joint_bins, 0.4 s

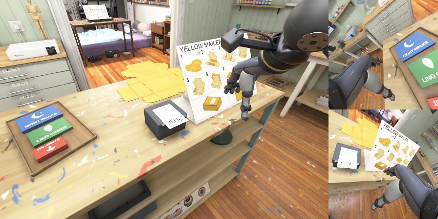R joints 110 52 -75 120 82 -97 66, 474 -187 191, 0 0 -100, 100 0 0, 96, tips 15 -12 123, 21 106 124, 4 106 125, -13 107 122, -28 104 102. L joints 67 89 -50 113 60 -95 70, 449 525 87, 0 0 -100, -61 -79 0, 96, tips 15 12 123, 21 -106 124, 4 -106 125, -13 -107 122, -28 -104 102. Torso joints 532. Base. Head 0 37. Camera 138 0 418, 80 0 -60, 0 -100 0

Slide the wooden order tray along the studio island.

128 128 128 128 128 128 128 255 128 128 128 128 128 128 128 128 128 128 128 128 128 128 128 115 131 118 131 121 146 139 255 128 128 128 128 128 128 128 128 128 128 128 128 128 128 128 128 128 128 128 128 128
